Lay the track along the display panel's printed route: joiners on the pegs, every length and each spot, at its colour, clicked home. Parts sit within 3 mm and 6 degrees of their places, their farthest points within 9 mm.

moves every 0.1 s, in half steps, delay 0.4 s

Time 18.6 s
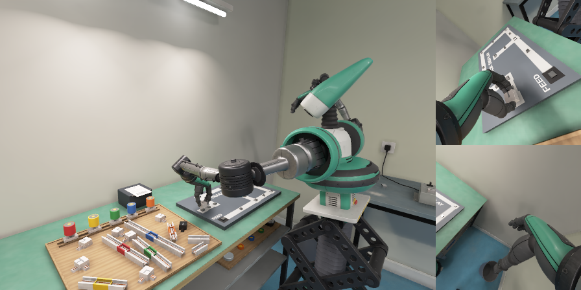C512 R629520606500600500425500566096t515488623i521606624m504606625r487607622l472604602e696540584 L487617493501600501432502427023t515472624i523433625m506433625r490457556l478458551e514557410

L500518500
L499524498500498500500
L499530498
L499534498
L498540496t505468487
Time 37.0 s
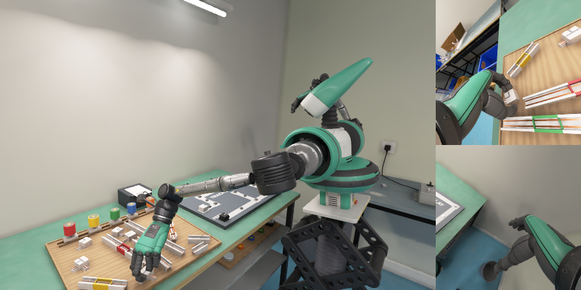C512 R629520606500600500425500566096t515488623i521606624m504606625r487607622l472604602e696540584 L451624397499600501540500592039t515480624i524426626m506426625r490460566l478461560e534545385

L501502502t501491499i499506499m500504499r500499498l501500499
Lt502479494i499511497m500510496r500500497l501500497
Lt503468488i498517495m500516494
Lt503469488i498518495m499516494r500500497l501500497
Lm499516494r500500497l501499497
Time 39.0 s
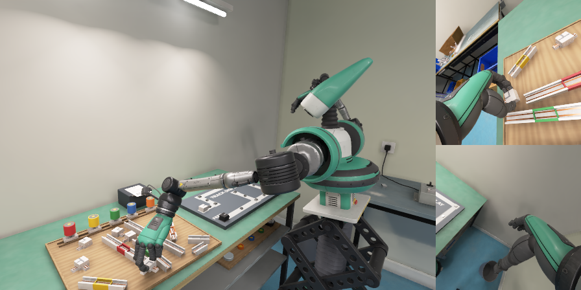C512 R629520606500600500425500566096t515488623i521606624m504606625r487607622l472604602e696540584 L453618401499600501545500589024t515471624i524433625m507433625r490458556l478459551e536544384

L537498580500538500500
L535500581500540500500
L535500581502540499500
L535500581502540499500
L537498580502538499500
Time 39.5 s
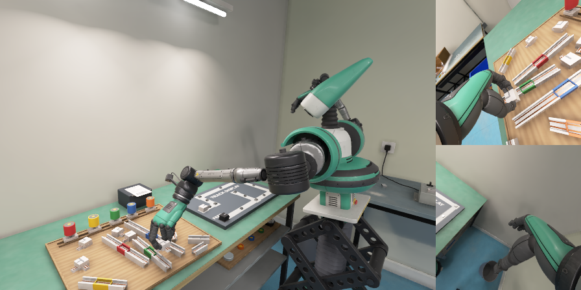C512 R629520606500600500425500566096t515488623i521606624m504606625r487607622l472604602e696540584 L460613418498600501569501572024t515471624i524433625m507433625r489457556l478458551e541542381

L537498580500540500500
L535500581500540500500
L535500581500540500500
L535500581502538499500
L536500578502538499500
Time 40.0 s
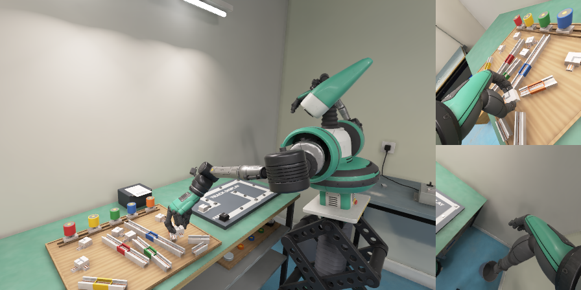C512 R629520606500600500425500566096t515488623i521606624m504606625r487607622l472604602e696540584 L470613439498600501590501544024t515471624i524433625m507433625r489457556l478458551e541542381

L536498578502540499500
L537498580500540500500
L535500581500540500500
L535500581502538499500
L535498581502538499500
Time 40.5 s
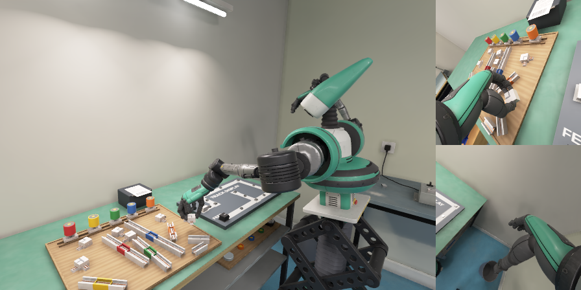C512 R629520606500600500425500566096t515488623i521606624m504606625r487607622l472604602e696540584 L479613459499600502599501511024t515471624i524433625m507433625r489457556l478458551e537543384

L537498582502540499500
L537500582500540500500
L537500580500540500500
L534500579501538497500
L535500576501538497500
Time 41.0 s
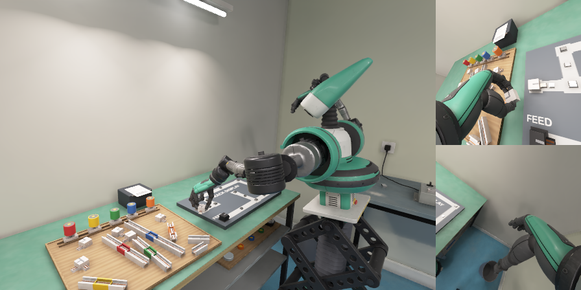C512 R629520606500600500425500566096t515488623i521606624m504606625r487607622l472604602e696540584 L488613479499600502597501477024t515471624i524433625m507433625r489457556l478458551e529546389

L532502569502534499500e470514541
L528506560500530500500
L520510546500522500500
L516518532502516499500
L508516518502510499500
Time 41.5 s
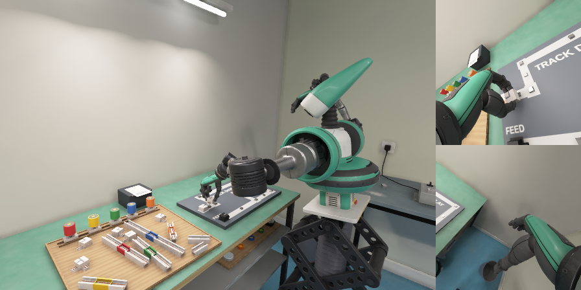C512 R629520606500600500425500566096t515488623i521606624m504606625r487607622l472604602e696540584 L497613500501600502584500445024t515471624i524433625m507433625r489457556l478458551e521552399

L503510507
hold
L502500499
hold
Lt504474490i498514496m498514494
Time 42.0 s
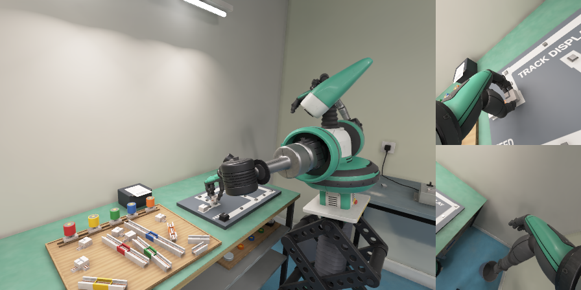C512 R629520606500600500425500566096t515488623i521606624m504606625r487607622l472604602e696540584 L501616509502600502574500433024t515471624i524433625m507433625r489457556l478458551e516555406

L500500500
L500504500502500499500
L499512498506500499500
L499516498506500499500t502473489i499515495
L499516498504498498500
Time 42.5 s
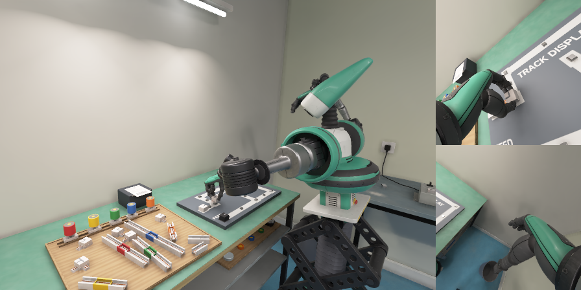C512 R629520606500600500425500566096t515488623i521606624m504606625r487607622l472604602e696540584 L502617509502600502574500433024t516471624i523433625m506433625r489457556l478458551e516555406

L500514500
L500516500
L502520499t502471489i498516495
L502522499
L501526497
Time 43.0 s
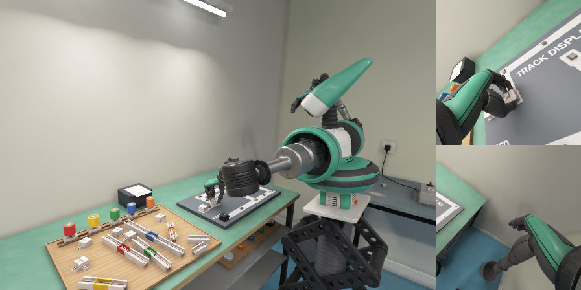C512 R629520606500600500425500566096t515488623i521606624m504606625r487607622l472604602e696540584 L501620509502600506575502433023t517472624i524433625m505434624r489457556l478458551e516555405

L501534497t503470488m500514495
L501538497t503469488i498517495
Lt503469487
L501528497
L501512497
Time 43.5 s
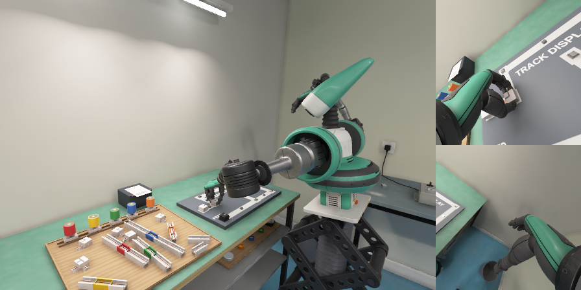C512 R630520606499600500425500566096t515488623i521606624m504606625r487607622l472604602e696540584 L501622509501600507575503433023t516472623i524433625m505434624r489457556l478458551e516556405

L501504497
L501504497
hold
hold
hold
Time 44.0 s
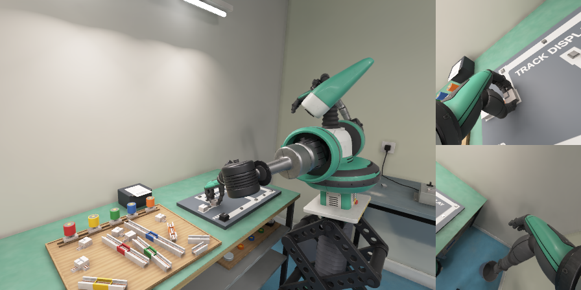C512 R629520606500600500425500566096t515488623i521606624m504606625r487607622l472604602e696540584 L501622509502600506575503434023t516472623i524434625m505434623r489457556l478458551e516556405

Lt502476492i498512496m500511496
Lt500492498i499504499m500504499
Lt500501500i500499500m500499500
Lt500501500i500499500
Lt500501500i500498500m500498500
Lt500502500i500498500m500498500
Lt500507500i500494500m500494501r500501501l500501501
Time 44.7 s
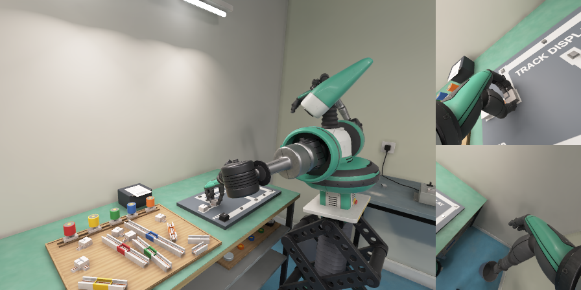C512 R629520606500600500425500566096t515488623i521606624m504606625r487607622l472604602e696540584 L501622509502600506575503433025t516473624i524433625m505434624r489457556l478458551e516556405

Lt500507500i500492500m501490501r501503503l500501504
Lt499505500i499492500m502489502r500502506l500501503
Li499494500m502489502r500501504l501501505
Li498495500m502491502r500500503l501501504
Lt500500501m503491503r500500502l501501504
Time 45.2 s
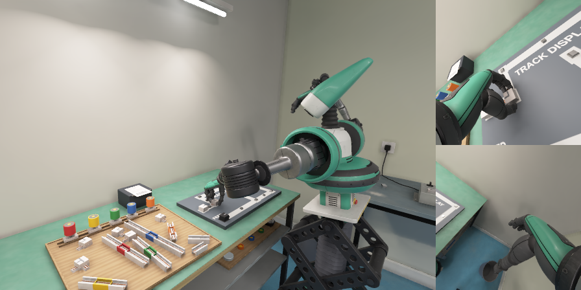C512 R629520606500600500425500566096t515488623i521606624m504606625r487607622l472604602e696540584 L502622509502600506575502433034t516478624i524429625m505430623r490458557l478459552e516556405

L497500503i498497501m503491503r500500502
L497498503r500500502
L497496503t500501500i497498501m504490502r500500502l500500501
L497494503m504490502r500500502
L497490503i497499500r500500502
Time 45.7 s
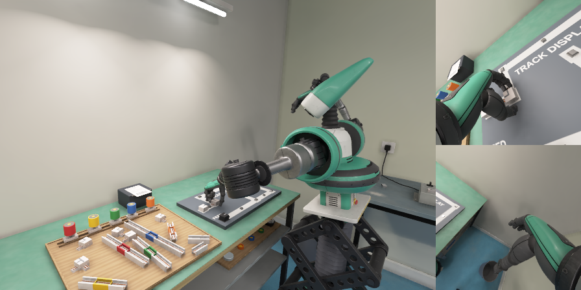C512 R629520606500600500425500566096t515488623i521606624m504606625r487607622l472604602e696540584 L502622508502600506575502434043t515481624i525423625m505424624r490460563l479461558e516556405

L498482501i500501500m500502500
L497472497i501503500m498509499
L484464489
L473462483500498500500m498506499
L456468473498496501500i501501499
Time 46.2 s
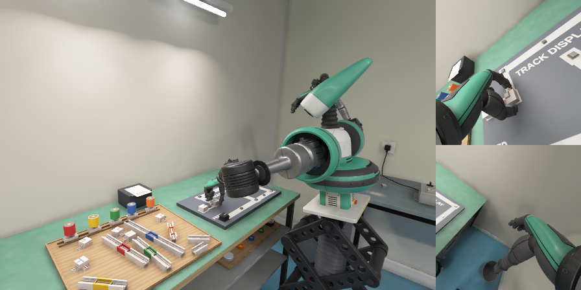C512 R629520606500600500425500566096t515488623i521606624m504606625r487607622l472604602e696540584 L501621509503600506575502433050t515482624i522421626m509414627r490460566l478461559e516556405

L442476466498494501500
L426486456498492501500
L417494449498490501500
L410498443498490501500
L406498445498490501500
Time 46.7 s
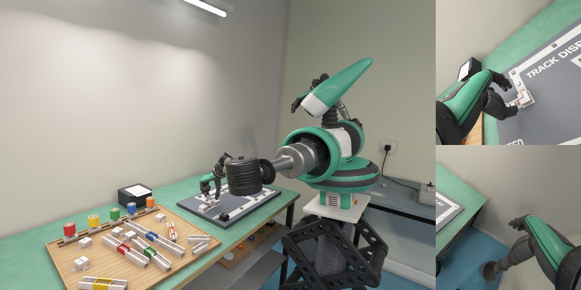C512 R629520606500600500425500566096t515488623i521606624m504606625r487607622l472604602e696540584 L495613505502600505576502435043t515482624i523424625m506424626r490460566l478461559e518553402

L406500445498490501500
L406500445497490503500
L408500444497490503500
L412500447499490503500
L420502452498492501500
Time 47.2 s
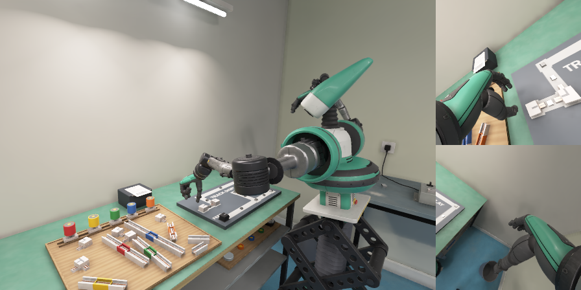C512 R629520606500600500425500566096t515488623i521606624m504606625r487607622l472604602e696540584 L473611492501600504581501441043t515482624i524424625m506424626r490460566l478461559e522550397

L432504459498492501500
L448510470498494501500
L462516477499496503500
L479514487
L491510493
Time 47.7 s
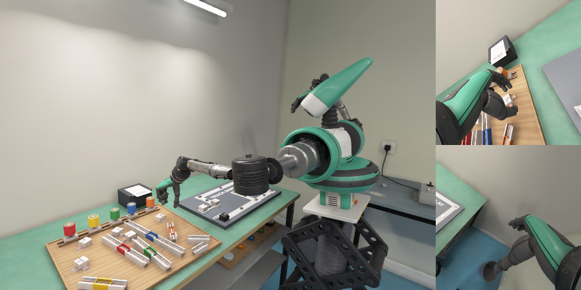C512 R629520606500600500425500566096t515488623i521606624m504606625r487607622l472604602e696540584 L451612479500600502585501448043t515482624i524424625m506424626r490460566l478461559e522550397

hold
hold
hold
hold
L500504500
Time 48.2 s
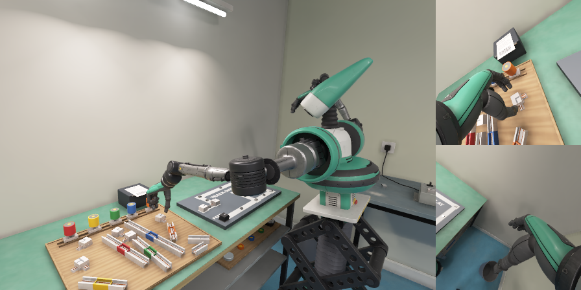C512 R629520606500600500425500566096t515488623i521606624m504606625r487607622l472604602e696540584 L444615474499600502587501450043t515482624i524424625m506424626r490460566l478461559e521551399

L497510499499498498500
L497520499
L497528499
L500534500498500501500
L500532500t500499500i500501501m500502500
L500524500t500495499i500502500m500503499
L500516500t500499500m500501500
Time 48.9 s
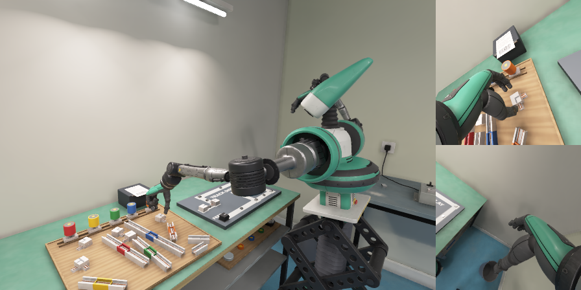C512 R629520606500600500425500566096t515488623i521606624m504606625r487607622l472604602e696540584 L443617474500600501587501451043t515482624i524424625m506424626r490460566l478461559e520552399

Li500501500
hold
Li500502500m500503500
Li500508500m500509500
Lt500499500i500503500m500502500
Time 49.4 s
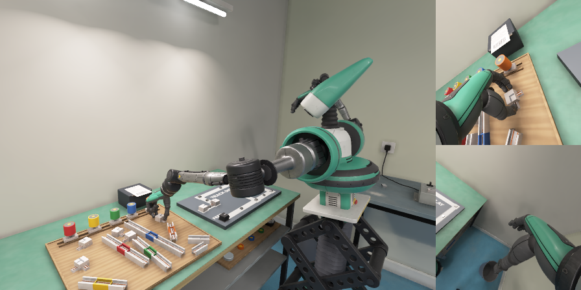C512 R629520606500600500425500566096t515488623i521606624m504606625r487607622l472604602e696540584 L443624474500600500587501451039t515480624i524426625m506426625r490460566l478461559e519554401

Lt501489498i499504499m500503498r500500499l501500499
Lt502476494i499509497m500508496r500500497l501500497
Lt503465488i498516495m499515494
Lt504464487m499515494r500500497l501500497
Lm499515495r500500497l501500498
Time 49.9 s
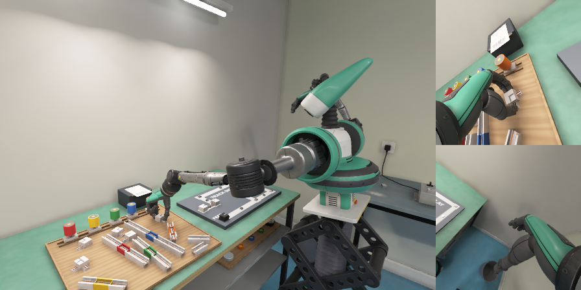C512 R629520606500600500425500566096t515488623i521606624m504606625r487607622l472604602e696540584 L443624474500600500587500451035t515481624i524431625m506431626r490460566l478461559e519554401

Lt504463487i498515496l500500498
Lr500500497l500500498
Ll500500498
Lr500499497l500499498
L499500498
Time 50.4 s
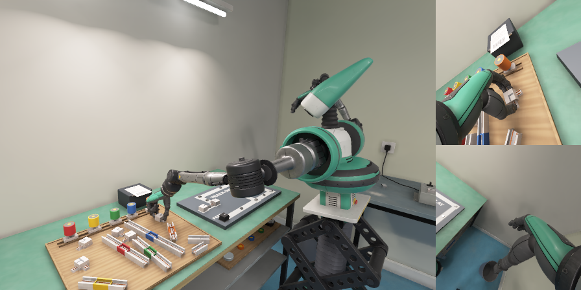C512 R629520606500600500425500566096t515488623i521606624m504606625r487607622l472604602e696540584 L443624475500600500587500451031t514478624i523432625m506432624r490460562l479461556e519554401

L499496498
L503486503500502500500t505464486r500499499l500499499
L508476509500504500500
L516468522500508500500
L528466534500516500500r499499499l500499499
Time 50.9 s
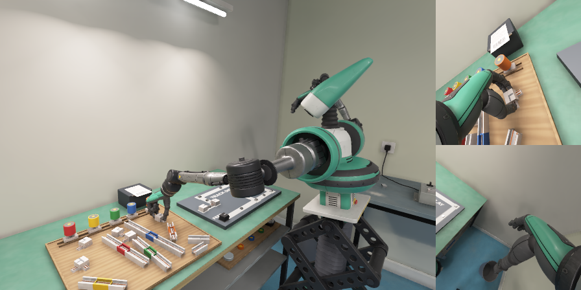C512 R629520606500600500425500566096t515488623i521606624m504606625r487607622l472604602e696540584 L443624474500600500587500451030t514477625i523432625m506432624r490460558l479460553e519554401

L542470552500524500500
L553478567500530500500
L563488580502534499500r500498499
L568494586501538497500
L571498589499540498500
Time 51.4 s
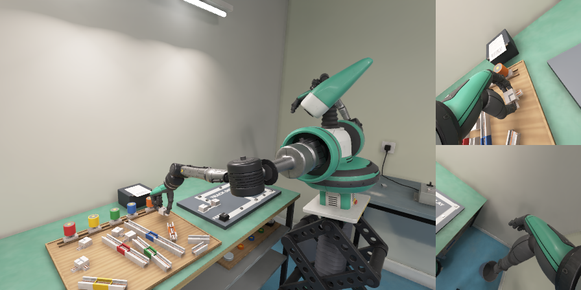C512 R629520606500600500425500566096t515488623i521606624m504606625r487607622l472604602e696540584 L447617479499600500583501444030t514477625i523432625m506432624r490458557l478458551e520553400

L574498590499540498500
L573500588500540500500
L571500589500540500500e478512544
L571500589500540500500
L571498589501540497500
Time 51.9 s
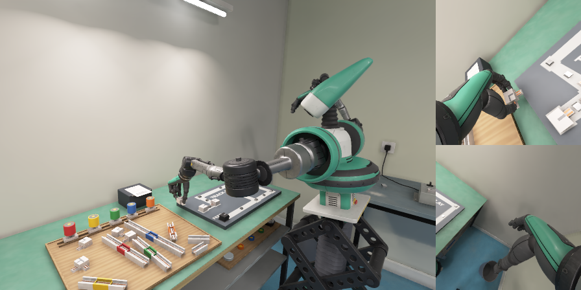C512 R629520606500600500425500566096t515488623i521606624m504606625r487607622l472604602e696540584 L464615500500600500561500421030t514477625i523432625m506432624r490457556l478458551e517555404

L573500588501540497500
L571500589499540498500
L574500590500540500500
L574498590500540500500e484514579
L573498588500540500500e488510584
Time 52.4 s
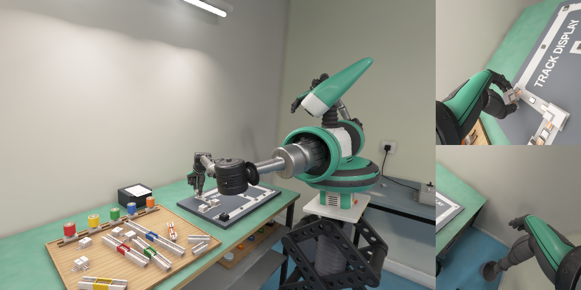C512 R629520606500600500425500566096t515488623i521606624m504606625r487607622l472604602e696540584 L482615522500600500530500405030t514477625i523432625m506432624r490457556l478458551e511559416

L571498589500540500500e492510588
L571498589500540500500e500512591
L573500588500540500500e507514597
L573498588499540498500e513510601
L574500590499540498500e521508604
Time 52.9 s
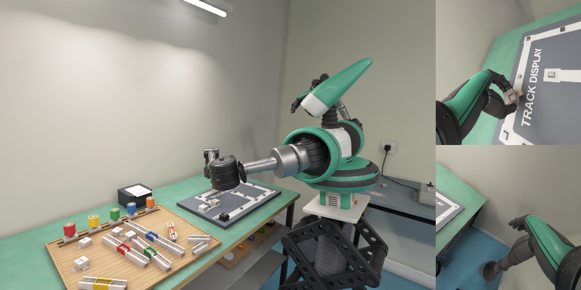C512 R629520606500600500425500566096t515488623i521606624m504606625r487607622l472604602e696540584 L501615545500600499495499400030t514477625i523432625m506432624r490457556l478458551e507563436

L573500588500540500500e530506605
L573498588500540500500e541504604
L568498582502536499500t506463486e546500602
L561500572500532500500t505466487i499518495m500516495
L549502557500526500500
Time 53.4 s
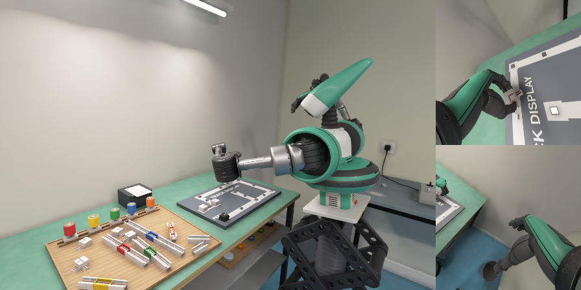C512 R629520606500600500425500566096t515488623i521606624m504606625r487607622l472604602e696540584 L519615568501600498461498408030t514477625i523432625m506432624r490457556l478458551e509566461

L537508545500520500500
L523512529502512499500t503469487
L513510514502506499500t502471489i497516495m499515494
L503508503t502473490i497515495m499513495
L500502500501500502500t502475491i498514496
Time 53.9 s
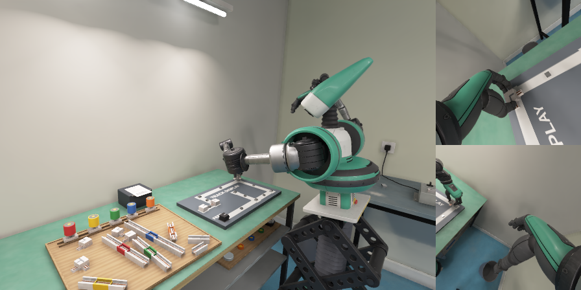C512 R629520606500600500425500566096t515488623i521606624m504606625r487607622l472604602e696540584 L535616586500600497436498423023t516472624i524433625m506433625r490457556l478458551e521566486

L500500500t502476492m500512496
Lt501476492i499514496
Lt501477492
Lt501477492i499512496m500511496
L496500500503506497500t501478493m500510496
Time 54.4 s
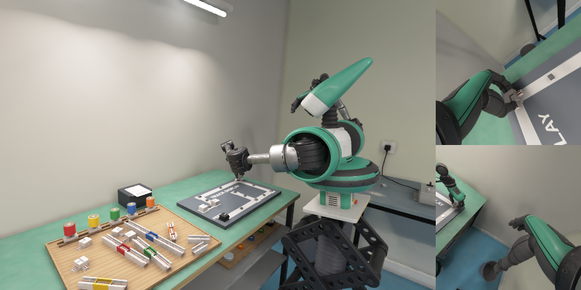C512 R629520606500600500425500566096t515488623i521606624m504606625r487607622l472604602e696540584 L537618589500600498433498426024t516472624i523433625m505434625r490457556l478458551e525567491

L492502501506510493500
L494506502506508493500
L498510501503504497500t501476492m499511496
L500514500
L500514500t502474491i498513496m499512495
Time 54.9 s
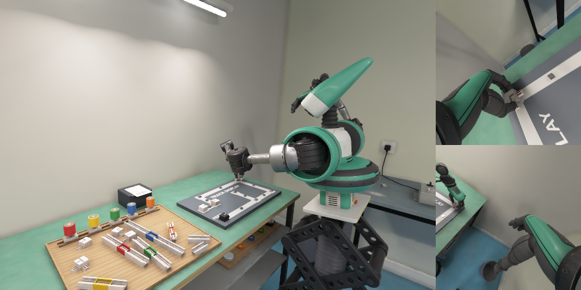C512 R629520606500600500425500566096t515488623i521606624m504606625r487607622l472604602e696540584 L536618589501600499431500427024t516473624i524434625m507434625r490457556l478458551e525567491

L500514500
L500518500
L500524500t502473490
L499528498t501472490i498514496
L499538498m500513495
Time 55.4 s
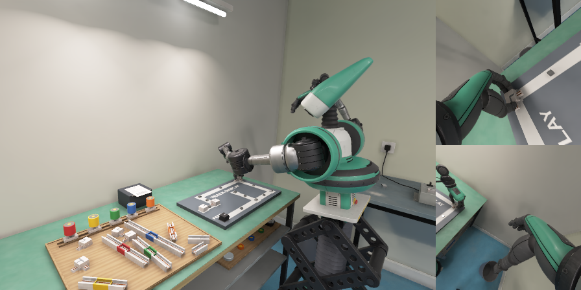C512 R629520606500600500425500566096t515488623i521606624m504606625r487607622l472604602e696540584 L536620589503600501429503429024t516473624i524434625m506434625r490457556l478458551e527568492

L499544498t502472490
L499546498
L499542498
L499530498
L499516498
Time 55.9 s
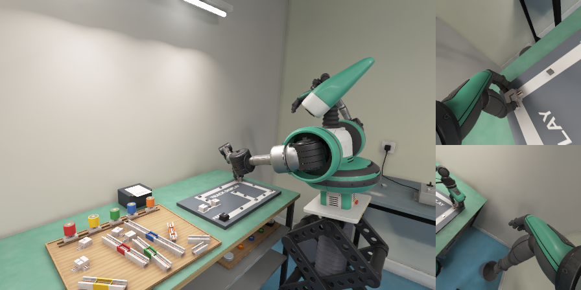C512 R629520605499600500425499566096t515488623i521606624m504606625r487607622l472604602e696540584 L536621589502600501429502429024t516472624i524433626m507434625r490457556l478458551e528569493

L497512499
hold
hold
hold
hold
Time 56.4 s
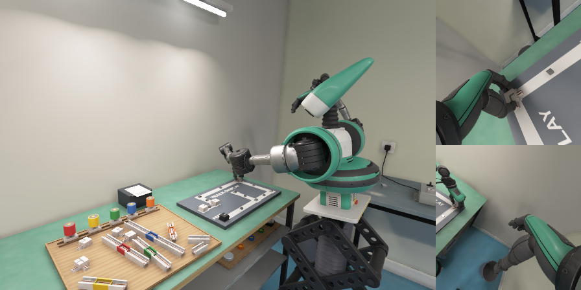C512 R629520606500600500425500566096t515488623i521606624m504606625r487607622l472604602e696540584 L536621589502600499429501429024t517472623i524433626m507433625r490457556l478458551e528569493

Lt500486496i499508498m499507497
Lt501500500i500501500m500501500
Lt500501500i500499500m500499500
Lt500502500i500499500m500499500
Lt500503500i500498499m500498499
Lt500504501i500498500m500498500
